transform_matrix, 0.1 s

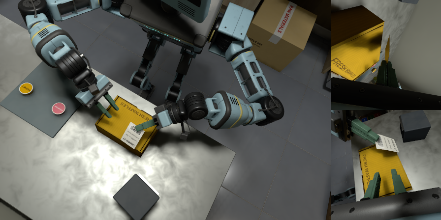R 565 -37 950, 17 68 -71, 97 -26 -2, 27. L 581 79 955, 53 -70 -48, 58 -12 81, 0. Base. Camera 835 169 1752, -41 -4 -91, -38 92 13
right matrix: 0.198 0.965 0.171 0.565 0.687 -0.261 0.678 -0.037 0.699 -0.017 -0.715 0.950; gripper: 0.027
left matrix: 0.619 0.578 0.531 0.581 0.707 -0.118 -0.697 0.079 -0.341 0.807 -0.482 0.955; gripper: 0.000
base: 0.000 0.000 0.000

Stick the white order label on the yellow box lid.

right matrix: 0.225 0.958 0.178 0.575 0.736 -0.287 0.613 -0.039 0.638 -0.007 -0.770 0.954; gripper: 0.024
left matrix: 0.596 0.547 0.587 0.551 0.734 -0.076 -0.675 0.039 -0.325 0.834 -0.447 0.950
